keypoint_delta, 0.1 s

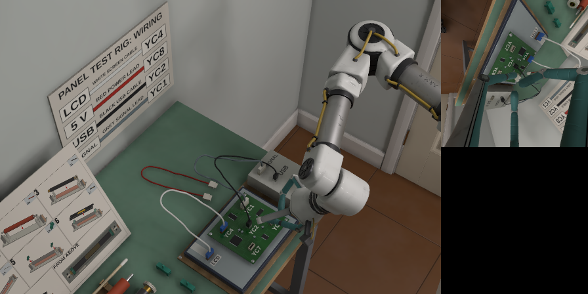R 121 1317 849, -46 83 31, -67 -56 49, 8, tips 0 1 200, 13 8 147, -14 8 146. Base. Camera 1437, 0 78 63, 100 0 0

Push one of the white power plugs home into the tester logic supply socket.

R498497502504503496499498502t500499500i501500498m499500500
